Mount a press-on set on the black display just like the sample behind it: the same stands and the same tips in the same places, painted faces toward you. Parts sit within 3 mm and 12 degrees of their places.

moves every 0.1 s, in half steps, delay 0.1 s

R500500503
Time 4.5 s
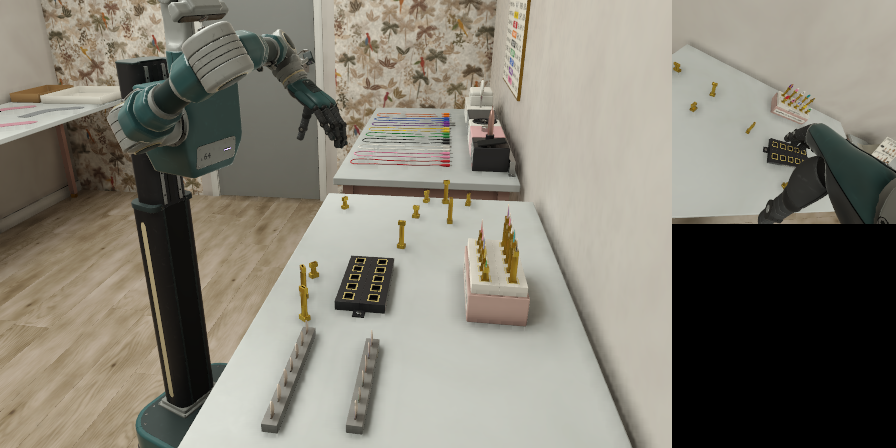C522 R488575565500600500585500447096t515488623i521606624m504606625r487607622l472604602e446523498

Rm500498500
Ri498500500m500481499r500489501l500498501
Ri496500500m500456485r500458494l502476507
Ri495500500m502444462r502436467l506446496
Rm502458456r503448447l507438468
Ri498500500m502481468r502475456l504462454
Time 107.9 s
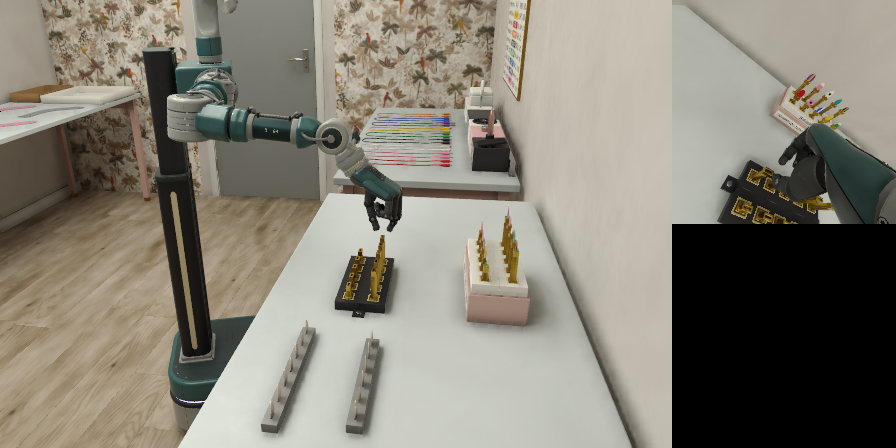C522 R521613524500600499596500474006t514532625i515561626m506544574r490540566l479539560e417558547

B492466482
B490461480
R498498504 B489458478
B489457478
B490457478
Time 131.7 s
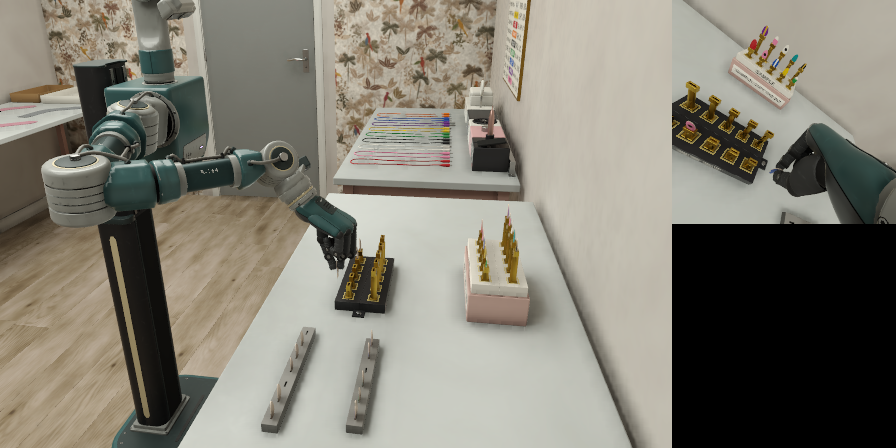C522 R498615485504600498596496473000t515537625i517551625m506544571r490540563l479539557e398565451

R537510609e597520524
R529512590e579516524
R518518557e547516516
R508524529e523512510
R500518513502500499500
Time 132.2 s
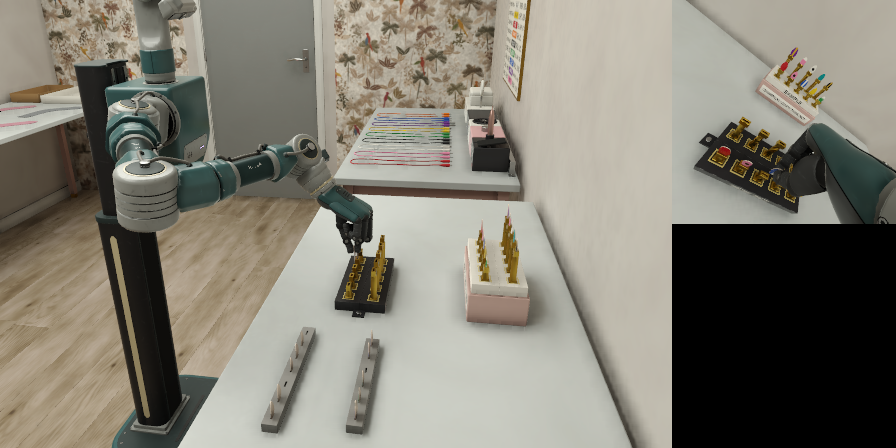C522 R506619507503600497596496473000t515537625i517551625m506544571r490540563l479539557e420570457

hold
hold
hold
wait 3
R500500500504504502500
R500502497509508505500
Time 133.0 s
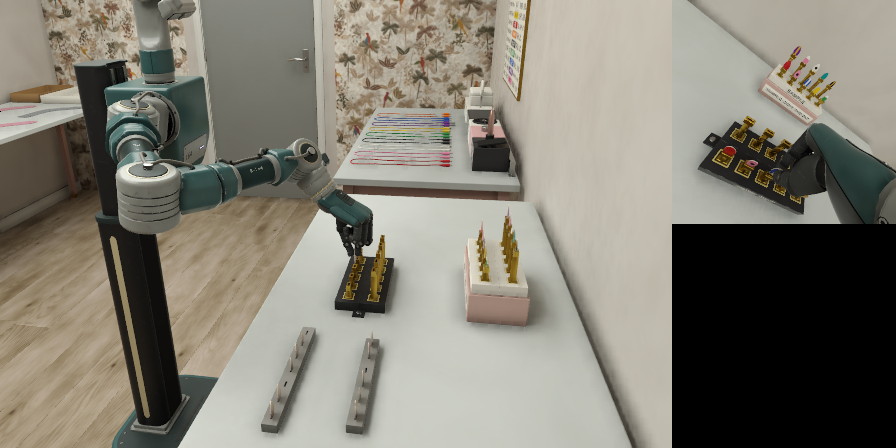C522 R507621508504600498596496472000t515537625i517551625m506544571r490540563l479539557e421571457

R500504497511508507500
R499504498508504504500
R498506501
R497506503500500500500
R498506504
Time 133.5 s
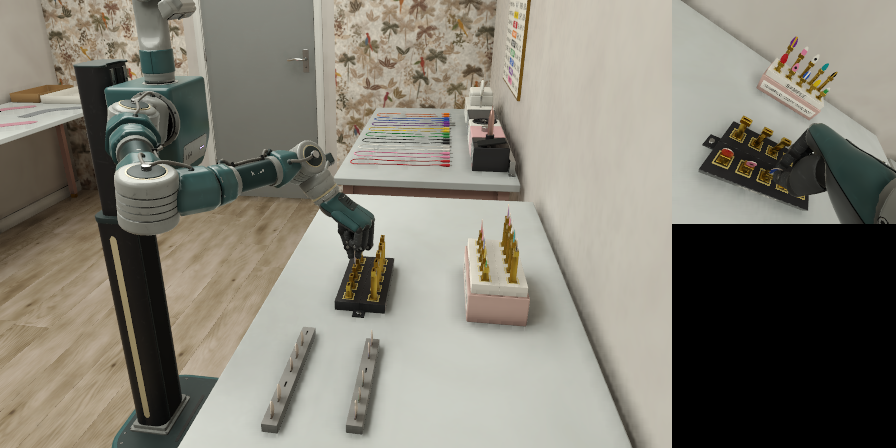C522 R507622508500600505595501468000t515537625i517551625m506544571r490540563l479539557e421571457

R498506504
R500506503
R498502501
hold
hold
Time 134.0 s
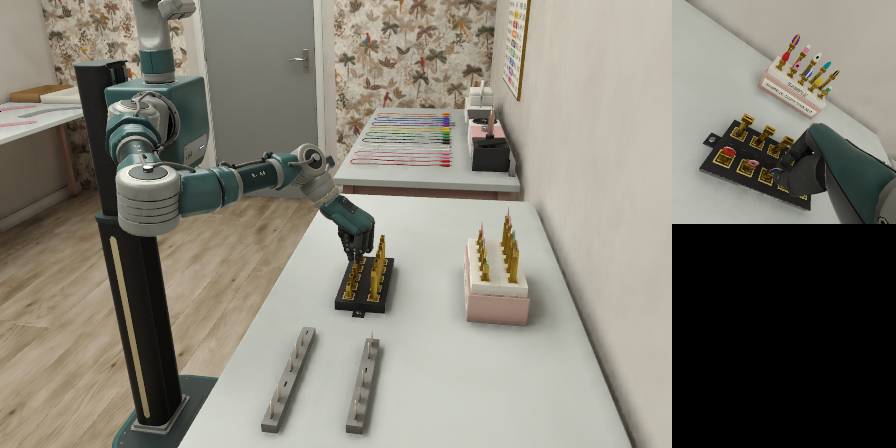C522 R507623508500600505595501468000t515537625i517551625m506544571r490540563l479539557e421572457

hold
Rt501503499
Rt499500500i500501500
R500496503t500499500
R500494503t500499500i499503501
Rt500498500i499504501
R496494501t500498499i499505501
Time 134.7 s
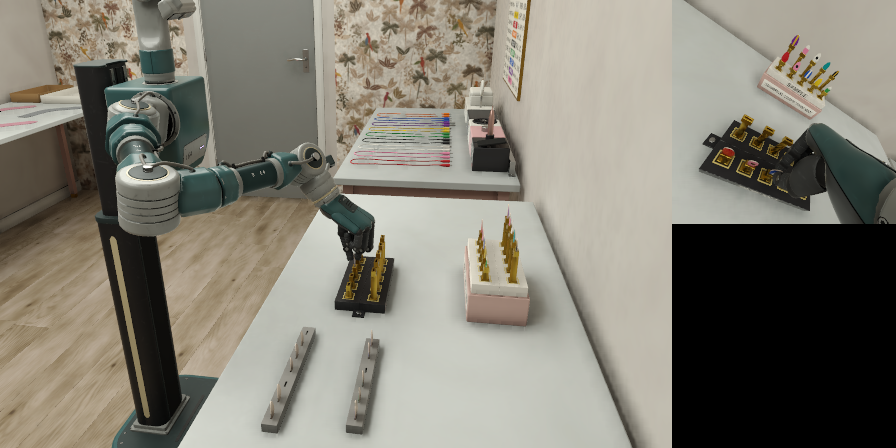C522 R507623508500600505595501468000t514535625i517550625m506544571r490540563l479539557e421572457

R494480492t501493499i499511500m500500501r500500501l500500501
R487468477499500498500t501495499m500500502r500500502l500500502
R473476445t500499500i499508500m500500503
R458494413496498498500t500502500r500500502
R448506395496498498500t500503500l500500501
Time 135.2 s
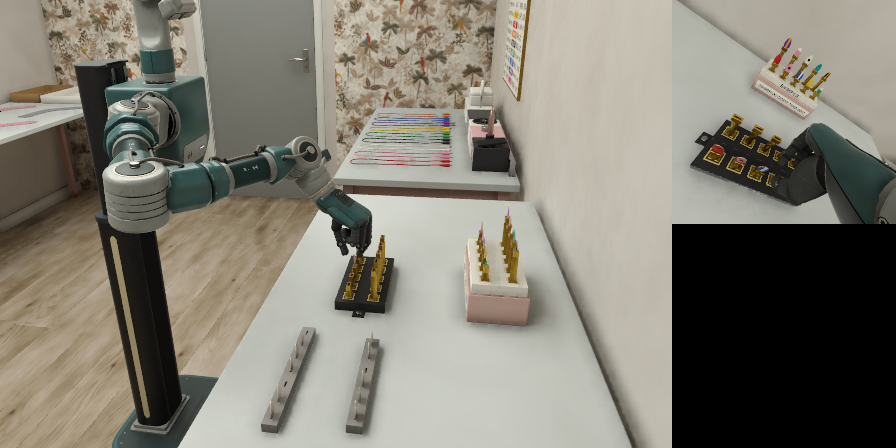C522 R504618502501600504595500468008t515530624i516561626m506544573r490540564l479539558e415569455

R447510391496498498500i500500499
R447510391496498498500
R447508391495498497500
R449508392496498495500
R450510394497498497500
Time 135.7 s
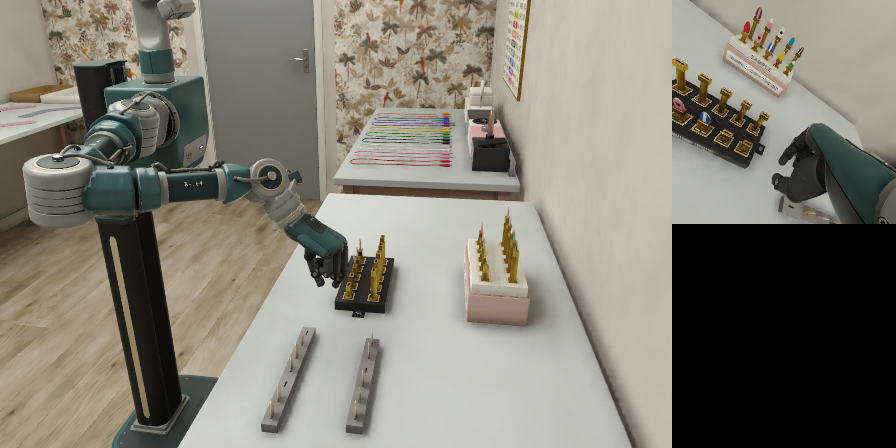C522 R491621473503600500595497470005t515532624i516561625m506544574r490540566l478539559e388565451

R456512407496498498500
R464514427
R477520456
R488524482
R495516497
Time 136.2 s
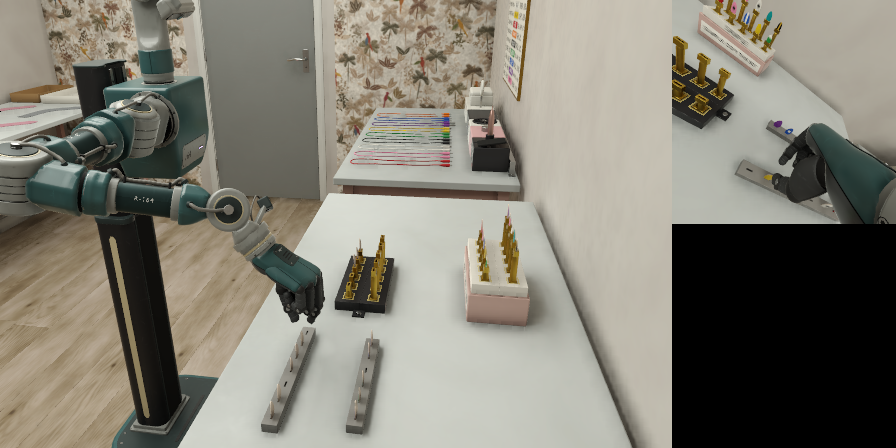C522 R481625450505600498596495472005t515532624i516561625m506544574r490540566l478539559e374560452

R498504501499500498500
hold
hold
hold
R498512504t500505500i500497500
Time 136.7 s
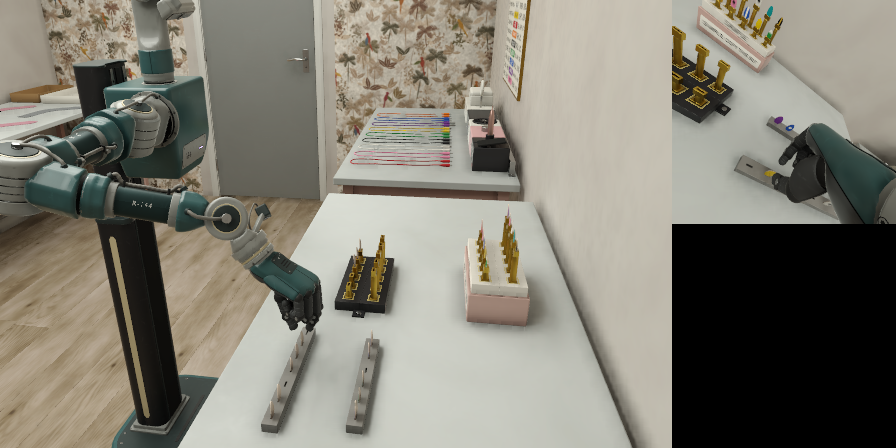C522 R481627450505600498596494472005t515532624i516561625m506544574r490540566l478539559e374560452

R499524506
R498528504498498501500i500496500
R500520503t500504500i501496500
R500512503t500504500
R498506501t500504500i501496500
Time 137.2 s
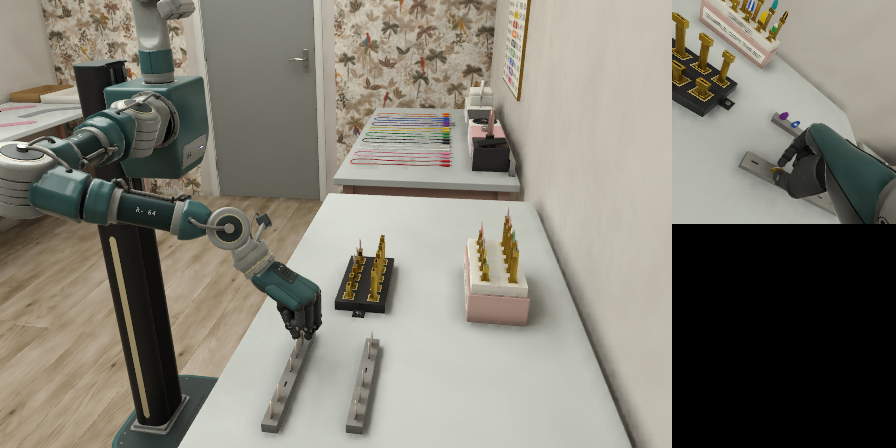C522 R481632450505600498596495472000t515538624i516557625m506544574r490540566l478539559e376561452

Rt500499500i500496500
Ri500496500
Rt500503499i500499500
Rt500506498i500499499m500500499r500500499l501500499
R499496506t500507499m500500498r500500498l501500498
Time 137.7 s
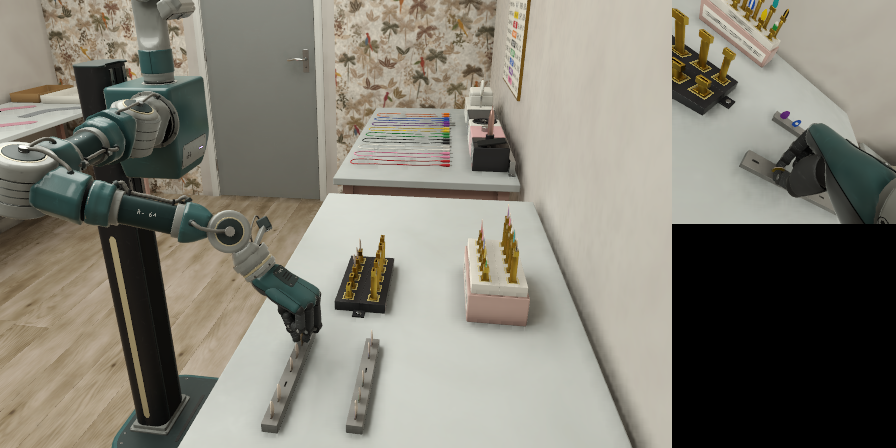C522 R481633450505600497596495472000t515538625i516553626m506544574r490540566l478539559e376561452

R504478515t500505499m500500497
R514460530i500498499r500501498l500500498
R529460564t501503499
R544468596
R554472614
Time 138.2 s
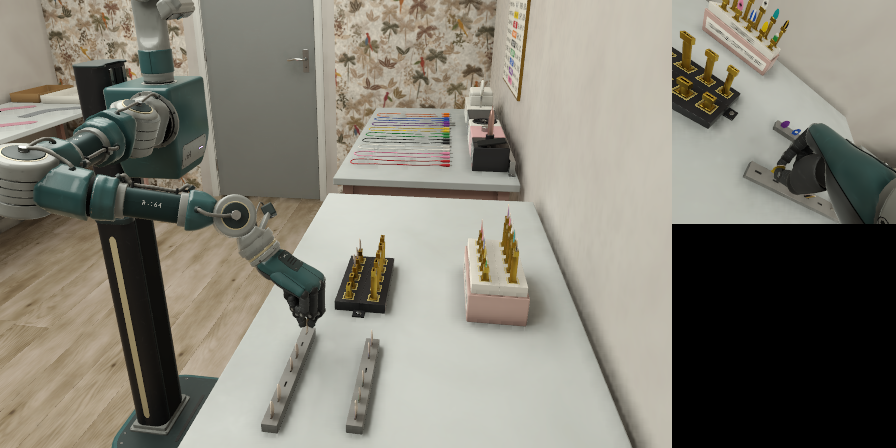C522 R484627456505600498596495472000t515541624i516555625m506544571r491541563l479539557e378562452

R558472615e584520496
R556472617e594518501
R554472614501500502500e597512506
R546480601
R540486584
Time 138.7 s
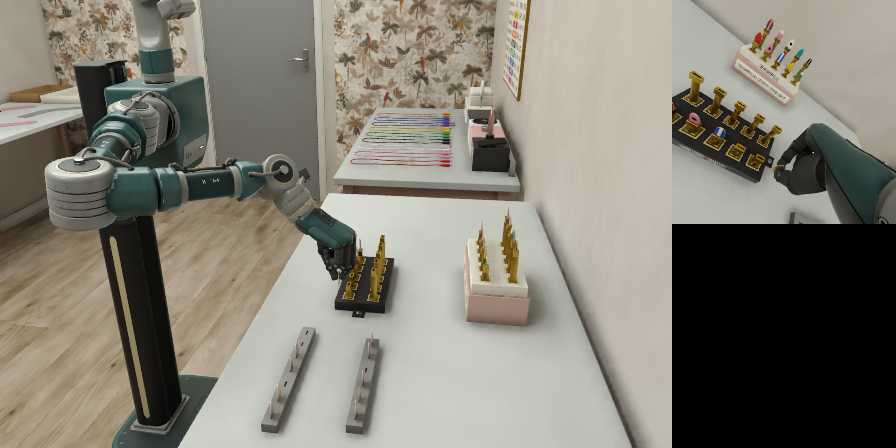C522 R498620486504600498596495472000t515541624i516555625m506544571r491541563l479539557e401567451

R524502555
R511514530
R502514512
hold
hold
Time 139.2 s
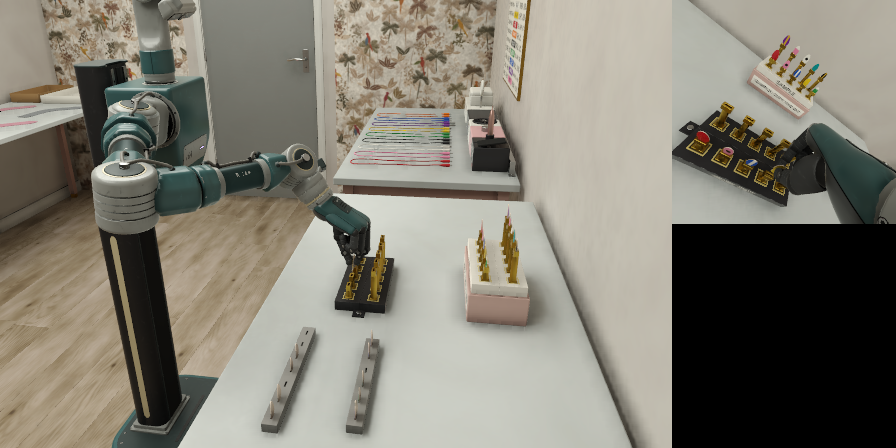C522 R505621498504600498596496472000t515541624i516555625m506544571r491541563l479539557e413570454

hold
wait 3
R497502503499500496500
R493506503498500491500
R491508505497500490500
R493508503497500493500t500502499i501497499m500500499
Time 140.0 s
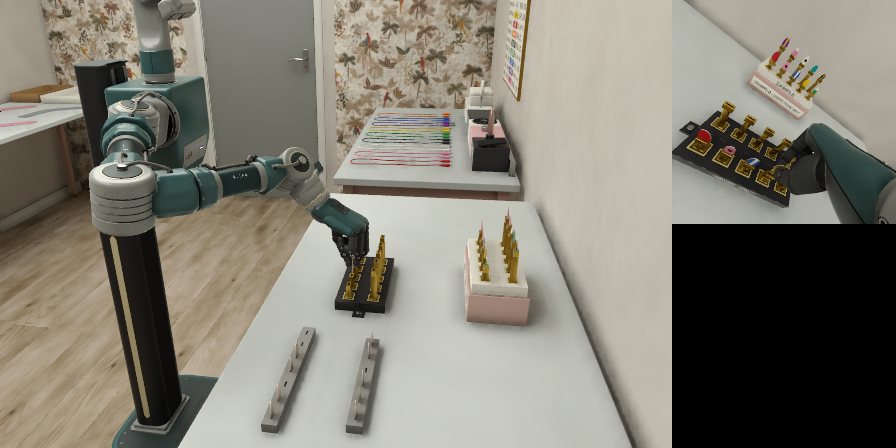C522 R504622498508600497596492472000t515541624i516555625m506544571r491541563l479539557e412570454

R497506503
R498508501
R498508501
R497506503
R497506503
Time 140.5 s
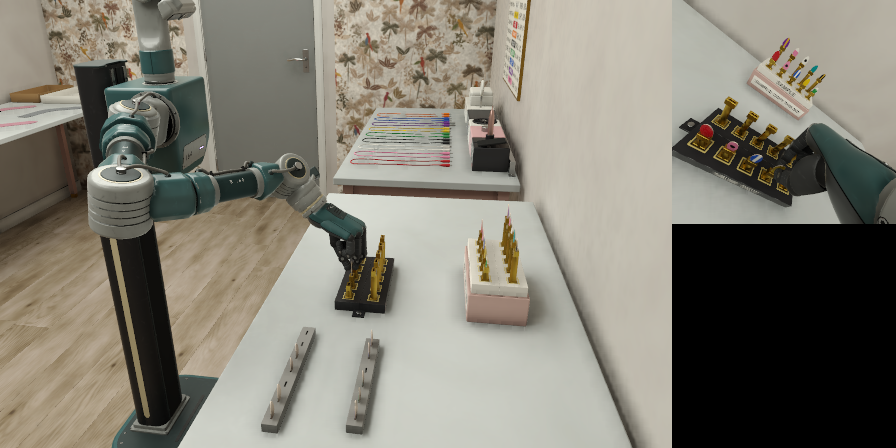C522 R504624498510599496596489472000t515540624i517555625m506544570r491541563l479539557e411571454

hold
hold
R500498503
hold
hold
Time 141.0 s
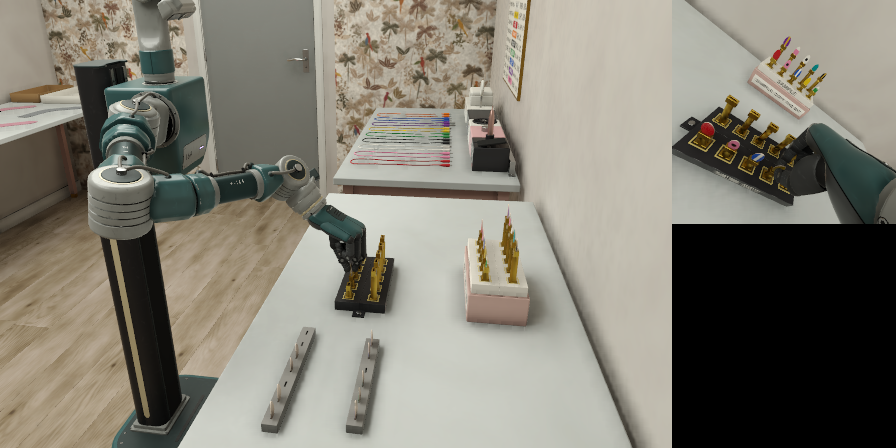C522 R504625498510599496596490472000t515540624i517555625m506544570r491541563l479539557e411572454

hold
R498496501t500501500i500499500
Rt500499500i500501500
R498496501i500501500
R500496503t500498500i500502500
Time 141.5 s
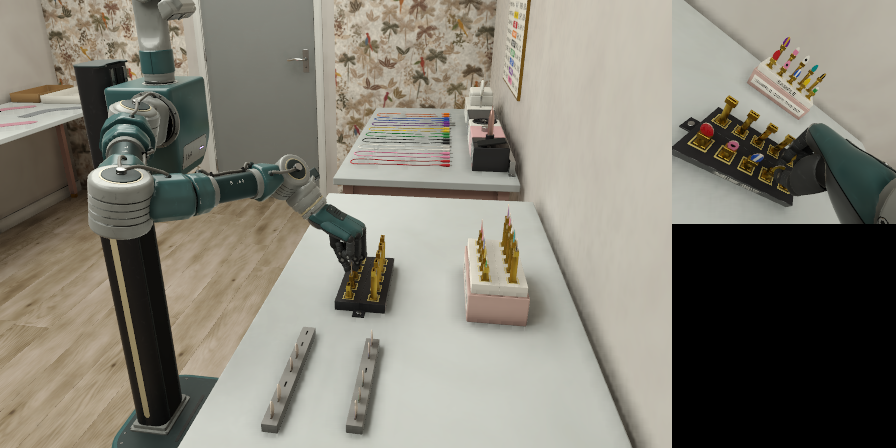C522 R504624498510599496596489472000t515539624i517555625m506544570r491541563l479539557e411571454

R498492501t500497500i500503500
R499472493t500495500i499504500
R498456476t500495500m500500502r500500502l500500501
R500464436i499503500l500500502
R500484395501500502500m500500502
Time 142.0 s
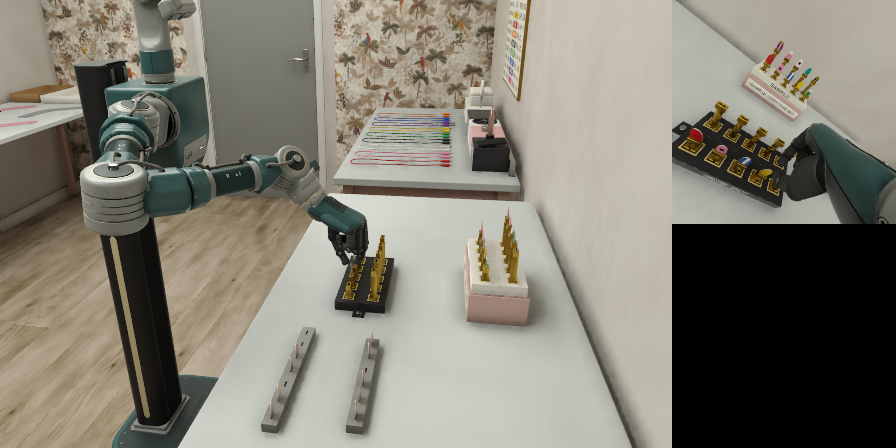C522 R504618495510599496596489473003t515534624i516559625m507544571r491541564l479539557e409570453

R499500372m500500502r499499502l500500502
R498508365501500502500
R500510366500500503500m500500502
R500508366500500503500
R498510368e485488497
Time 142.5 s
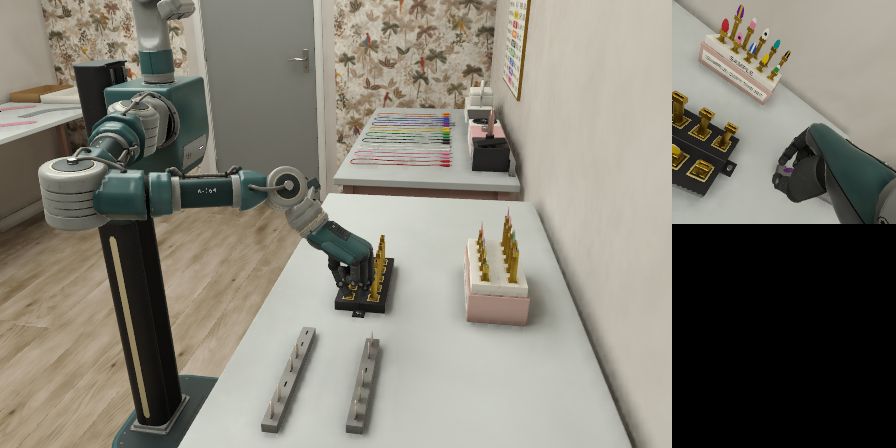C522 R504619460508600498596492473005t515533624i516561625m507544574r490540566l478539560e396566451

R497510366e500496500
R498508365498500501500e513500500
R498512370500500503500e525508503
R499510385
R498514406498502501500
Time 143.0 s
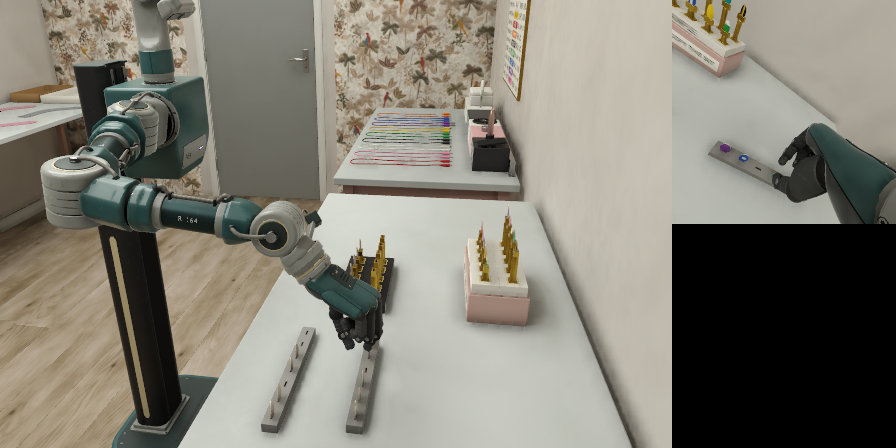C522 R504622425506600499596494473005t515533624i516561625m507544574r490540566l478539560e397566451

R498520440
R499524473498500501500
R497516493
R498504501
hold
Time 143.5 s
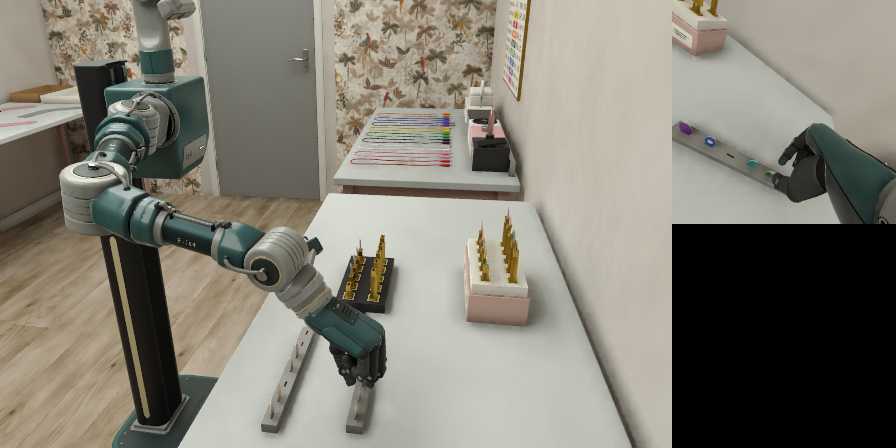C522 R504627413505600499596495472005t515533624i516561625m507544574r490540566l478539560e403569452

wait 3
R498498504
hold
R498498504
hold
hold
R498510504501500502500t500505500i500496500
R498522504
R498526504500500503500i500496500
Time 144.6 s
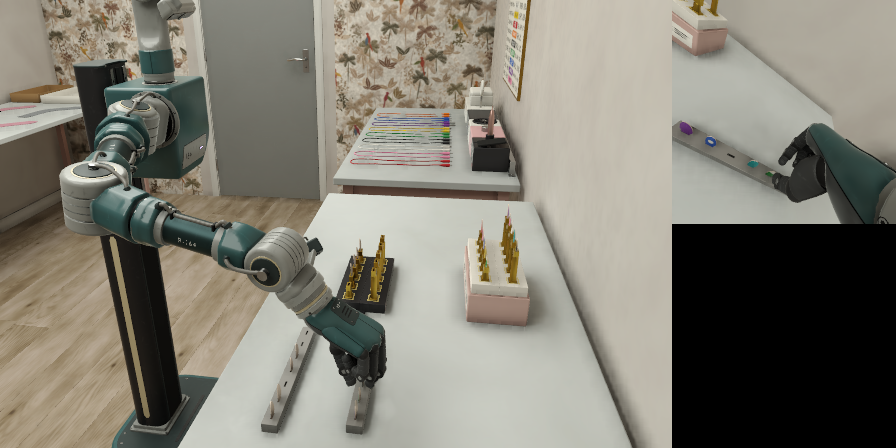C522 R504628413505600499596495472004t515534624i516560625m507544574r490540566l478539560e403569452

R497520505t500504500i500495500
R498510504t500504500
R498504504t500504500i501495500
Rt500501499i500498499
Rt500502499i500497499m500500498r500501498l501500499
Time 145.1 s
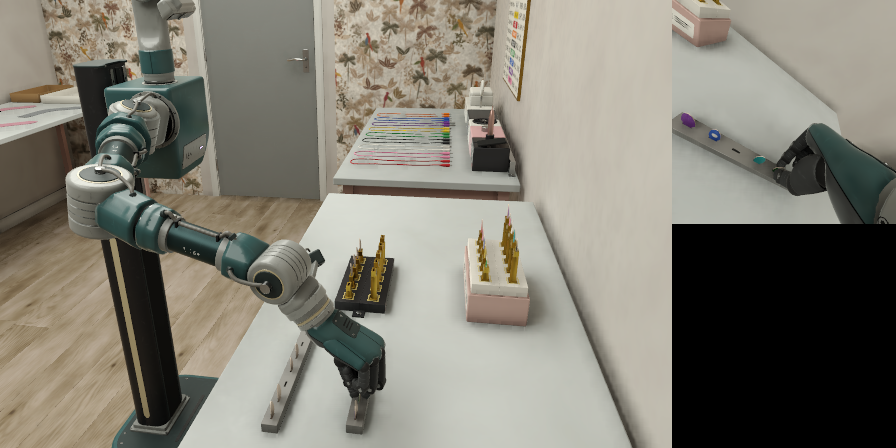C522 R504632414504600499596496472000t515539625i516554626m507544574r490540566l478539560e404570452

Rt501502499m500500497l501500498
Rt501504499r500500497
R497494503m500499498r500500498l500500498
R498472504
R499442511
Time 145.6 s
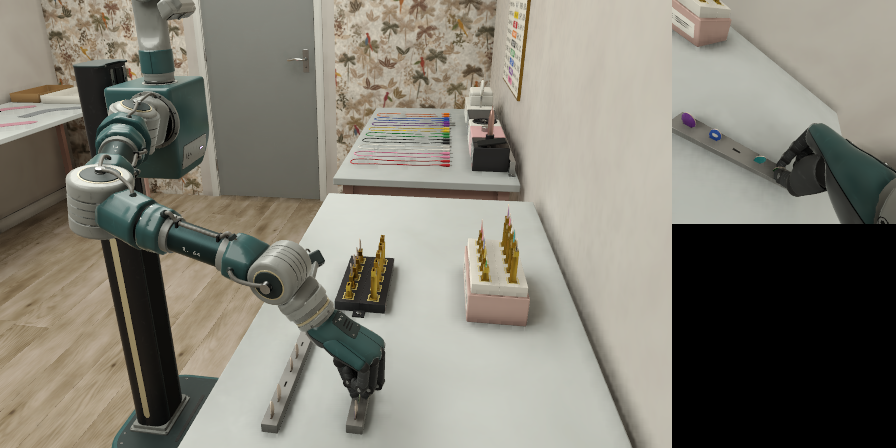C522 R504633414504600499596496472000t515540624i516554626m507544571r490540563l479539557e404570452

R499418540
R497410569
R497428601
R497452621
R498476633
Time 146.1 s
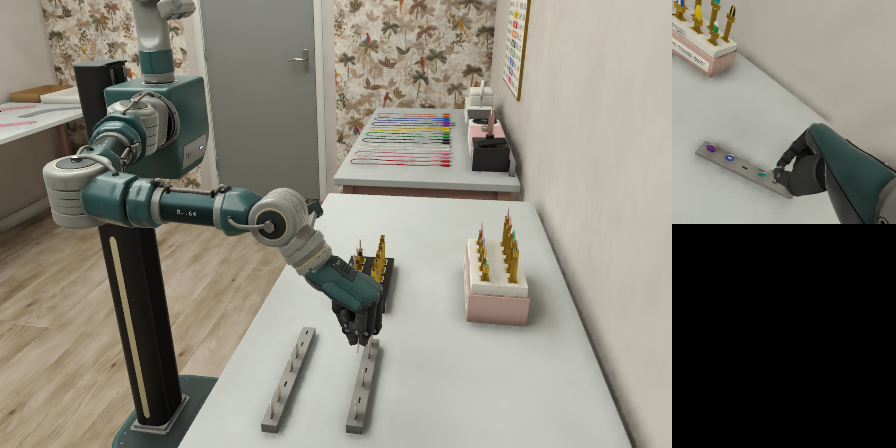C522 R504615426504600498596496472000t515540624i516554626m507543571r490540563l479539557e397565451

R496492635e490492498
R496504637
R497508636502500499500
R496514635
R495518630i500496499
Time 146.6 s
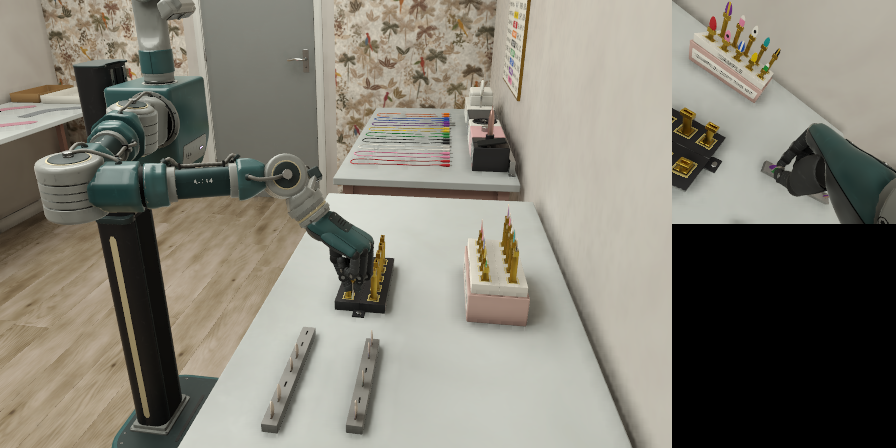C522 R503613461504600498596496472000t515540624i516554626m507543571r490540563l479539557e396564451

R494520616
R496522596e538508505
R496524562
R498524532
R497518513
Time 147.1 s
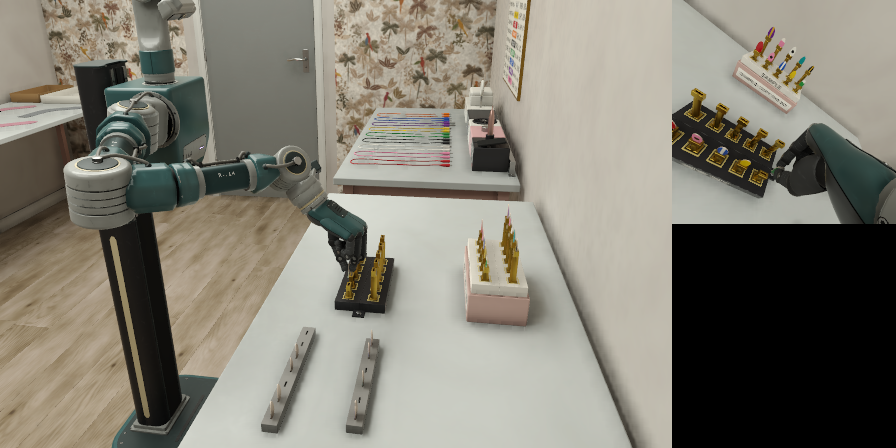C522 R502619488504600498596496472000t515540624i516554626m507543571r490540563l479539557e405567452

R498506504500498500500
hold
hold
hold
hold
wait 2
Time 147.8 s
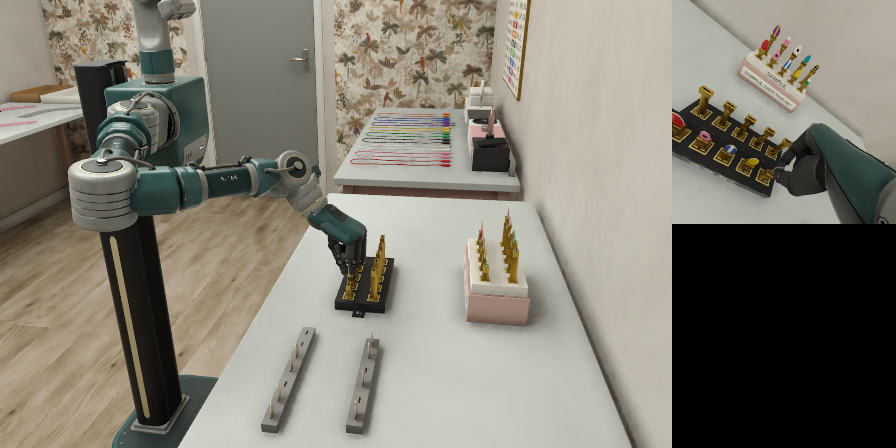C522 R502621489504600498596496473000t515540624i516554626m507543571r490540563l479539557e406568452

hold
R498500501
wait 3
R497502503499500496500
R495506504498500488500
R495510504497500487500
R497508503
R498506501500500497500
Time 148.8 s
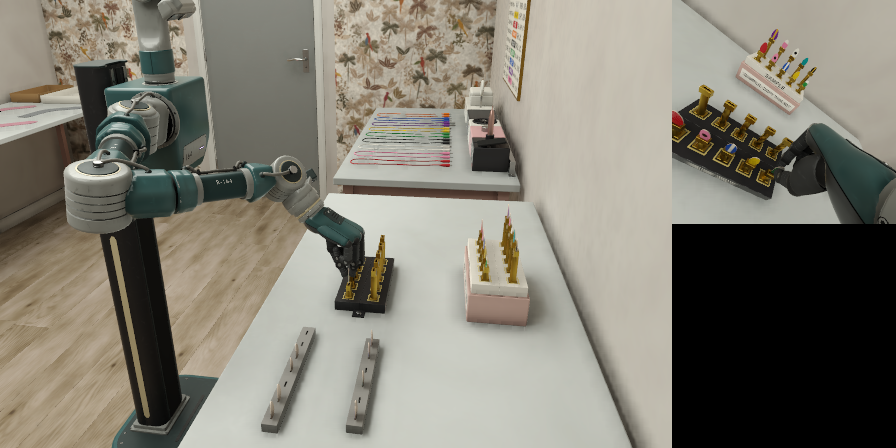C522 R502622489510599497596490473000t515540624i516554626m507543571r490540563l479539557e404568452

R500506503
R498506501
R497506503
R497504503
R498502504
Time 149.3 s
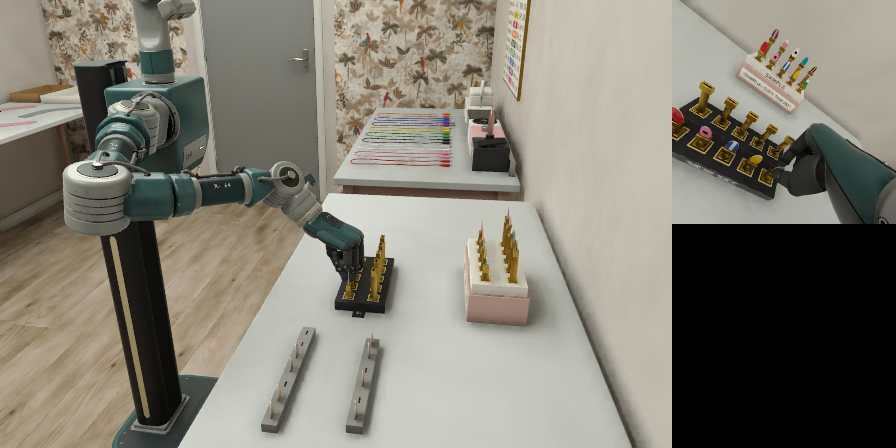C522 R502624488511599497596489473000t515540624i516554626m507543571r490540563l479539557e403569452

hold
hold
Rt500502500
R498498501t500501500i500499500
R498496501t500500499i500501500
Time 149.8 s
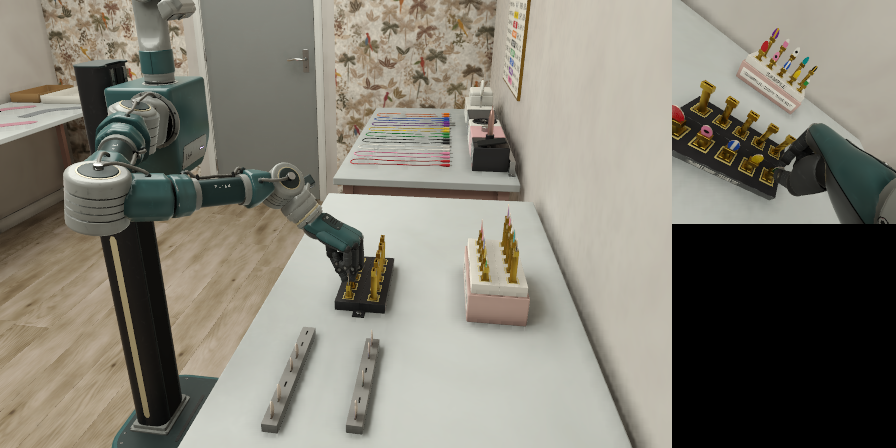C522 R502625489511599497596489473000t515539625i516553626m507543571r490540563l479539557e403569452

Rt500499500i500501500
R500494503t500498500i500502500
R498492501t500497500i499503500
R499472493t500496500i499505500
R500456477t500496500i499506500m500500502r500500502l500500501
